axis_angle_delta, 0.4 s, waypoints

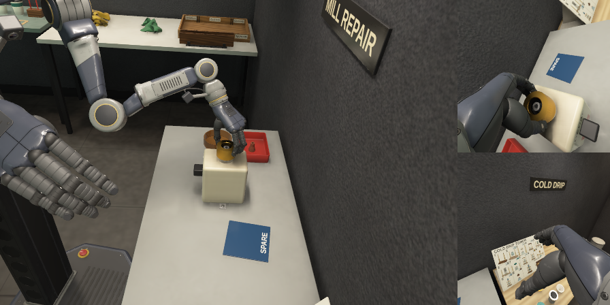R 425 -358 502, 57 25 -78, 69 -67 28, 96, tips 15 -12 123, 21 106 124, 4 106 125, -13 107 122, -28 104 102. L 543 170 195, -1 1 -100, -86 51 1, 51, tips 16 -13 124, 23 -80 125, 6 -79 125, -10 -43 56, -22 -42 51. Base. Camera 632 -660 800, -8 80 -60, 99 15 7

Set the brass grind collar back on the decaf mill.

right position: 0.1 0.0 0.0; rotation: -0.99 -0.06 0.09 0.1
left position: 0.1 -0.1 -0.4; rotation: 0.00 0.00 -1.00 48.9; gripper: 3.6; thumb: 0.1 -3.6 -0.9; index: -0.2 2.0 -0.4; middle: 0.0 1.6 -0.4; ring: 0.0 0.0 0.0; little: 0.0 0.0 0.0
base: 0.0 0.0 0.0
